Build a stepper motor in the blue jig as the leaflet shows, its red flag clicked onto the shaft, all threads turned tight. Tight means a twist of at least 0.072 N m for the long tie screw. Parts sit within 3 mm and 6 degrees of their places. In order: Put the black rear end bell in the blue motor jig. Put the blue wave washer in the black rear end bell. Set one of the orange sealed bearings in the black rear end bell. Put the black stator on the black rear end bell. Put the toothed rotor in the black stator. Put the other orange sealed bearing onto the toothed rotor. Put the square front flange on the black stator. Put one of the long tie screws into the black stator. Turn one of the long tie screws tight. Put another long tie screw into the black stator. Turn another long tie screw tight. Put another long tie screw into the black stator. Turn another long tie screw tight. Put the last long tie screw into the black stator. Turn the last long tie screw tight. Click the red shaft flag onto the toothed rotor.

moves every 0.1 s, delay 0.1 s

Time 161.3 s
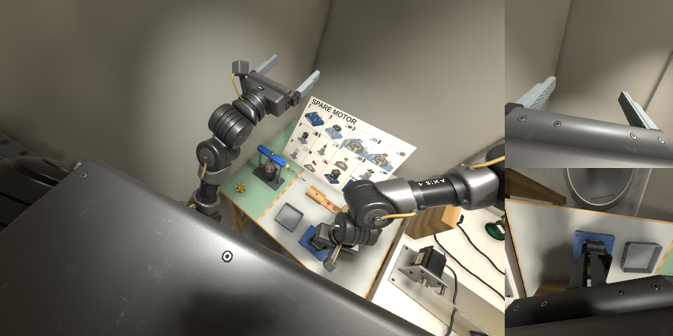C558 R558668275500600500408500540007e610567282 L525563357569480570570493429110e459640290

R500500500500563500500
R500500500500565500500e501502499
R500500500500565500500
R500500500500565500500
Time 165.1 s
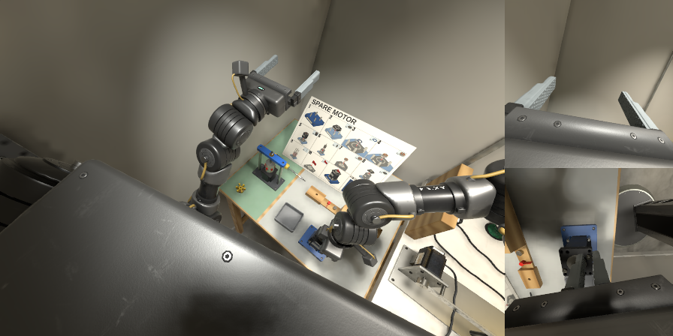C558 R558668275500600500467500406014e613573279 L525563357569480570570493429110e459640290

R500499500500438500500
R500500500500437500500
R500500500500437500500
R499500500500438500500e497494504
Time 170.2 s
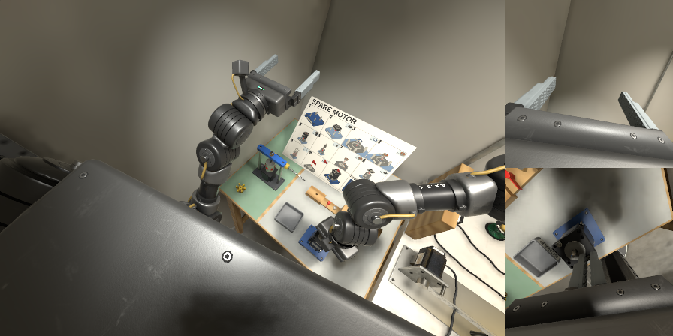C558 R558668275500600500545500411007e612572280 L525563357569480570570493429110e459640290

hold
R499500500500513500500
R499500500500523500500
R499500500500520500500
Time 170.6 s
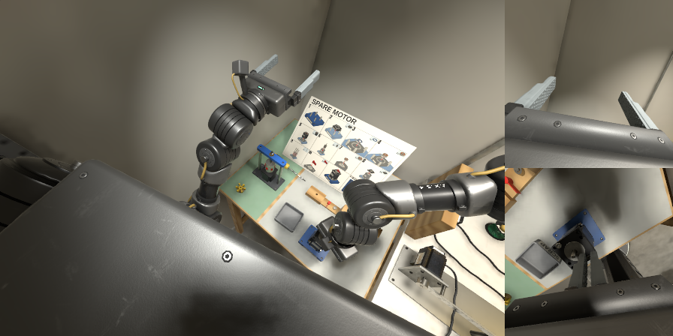C558 R558668275500600500535500406008e612572280 L525563357569480570570493429110e459640290

R500500500500509500510
hold
hold
hold
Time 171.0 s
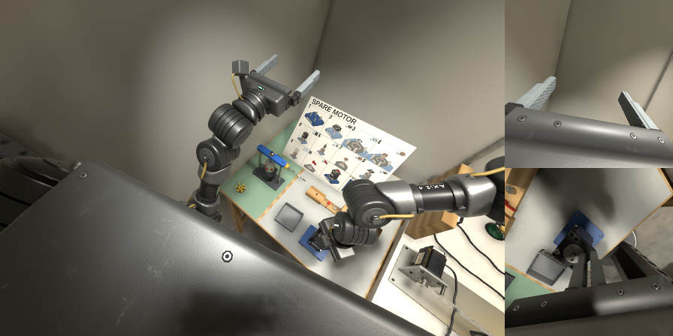C558 R558668275500600500523500403015e612572279 L525563357569480570570493429110e459640290

hold
hold
R500486500500499500500
R502473501500494500500e502475505
R512468506500477500500e513466499
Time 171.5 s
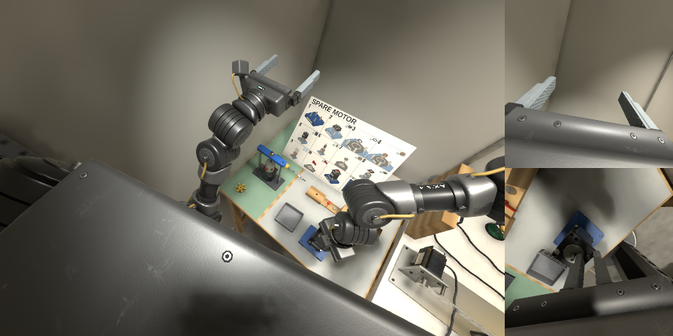C558 R558667275500600500523500403018e612571280 L525563357569480570570493429110e459640290

R524475511500460500500e524469488
R535486515500449500500e533477478
R541496517500446500500e532485474
R544502519500445500500e531490472
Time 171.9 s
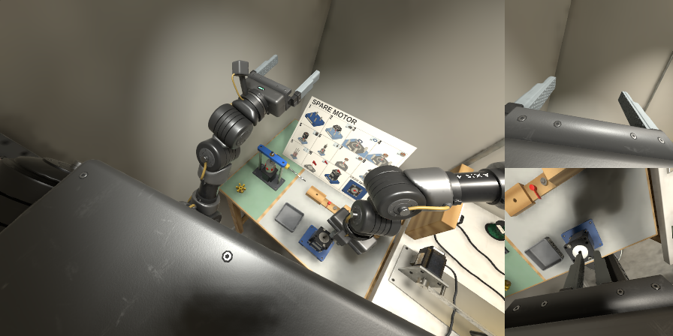C558 R568656280500600500571500429018e624558273 L525563357569479570570493429110e459640290

R543504520500445500500e526492474
R541506519500446500500e521494477
R541507519500445500500e518493480
R541508519501445500500e513493484
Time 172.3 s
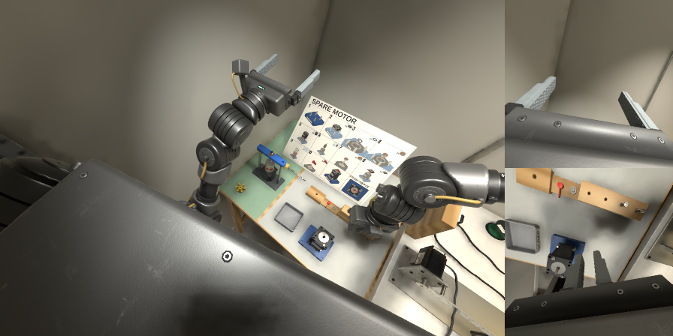C558 R583658286500600500599500487018e630556266 L525563357569480570570493429110e459640290

R541511519501445500500e510498487
R538515517500447500500e509508487
R534519515500450500500 Le500500500
R523521510501460499500
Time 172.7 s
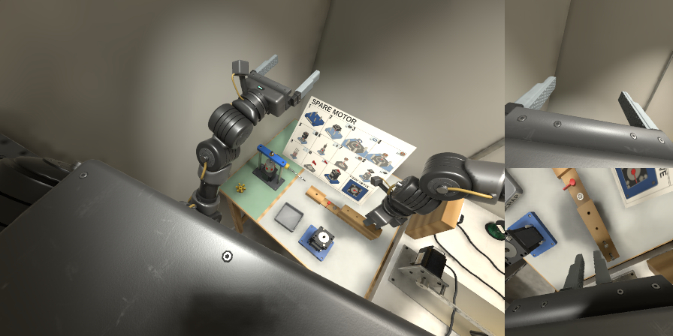C558 R601664294499600500576501565018e635558259 L525563357569480570570493429110e459640289

R512521505501472499500e499518499
R503513502500485500500e500517497
R501506500500494500500e501509497
hold
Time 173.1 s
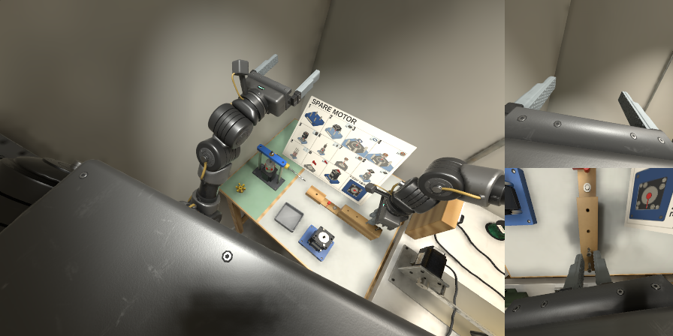C558 R606670296499600500550500587018e635562258 L525563357569480570570493429110e459640290

hold
R499499500
hold
hold
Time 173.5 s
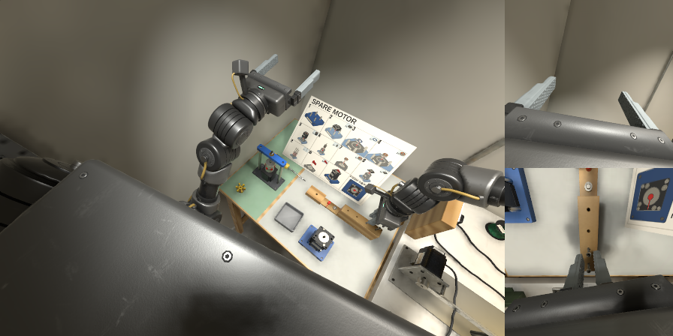C558 R606670296500600500550500587018e635562259 L525563357569480570570493429110e459640290

R499499500
hold
hold
hold
R501506500
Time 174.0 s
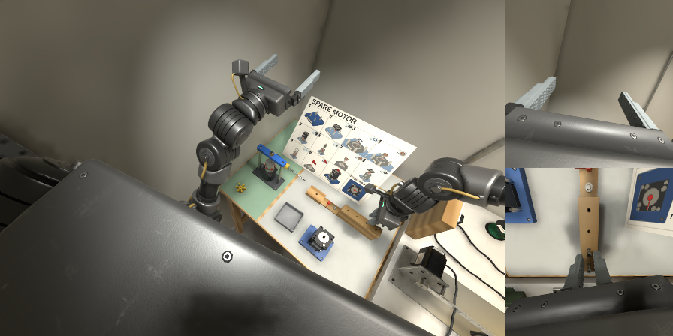C558 R606670296500600500550500587018e635562259 L525563357569480570570493429110e459640290

R502511499500501500500
R501511499
R500506500500500500482
R500502501500500500500
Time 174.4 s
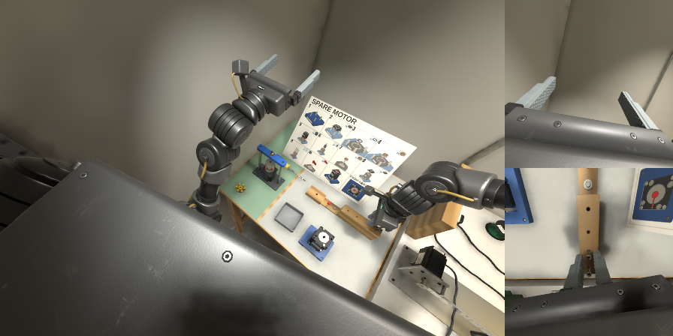C558 R606673296500600500550500587018e635564259 L525563357569480570570493429110e459640290

hold
hold
R499498499
R500491499
